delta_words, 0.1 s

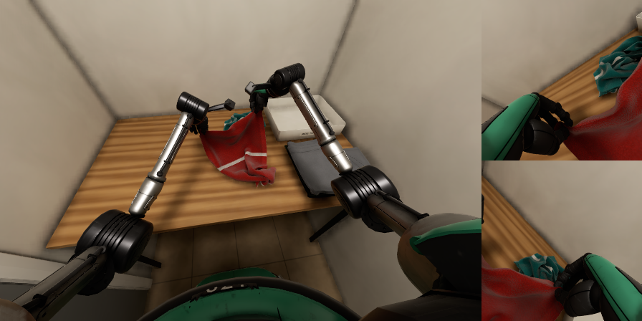R 59 360 556, -7 99 14, -39 -15 91, 0, tips 16 46 121, 22 59 126, 3 56 125, -13 51 121, -28 53 109. L -149 409 488, -5 100 9, 31 10 -95, 0, tips 17 -47 122, 29 -58 125, 3 -57 124, -13 -53 121, -27 -54 109. Base. Head -9 46. Camera 561, 0 77 64, 100 1 0

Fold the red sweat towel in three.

R left 9 up 11 near 8 tipaway 1 cw 1t505531481i497475489m502490495r500500500l500500500 L left 12 up 18 near 4 tipaway 1 cw 1t504470481i491520491m501510495r500500500l500500500 B500500500
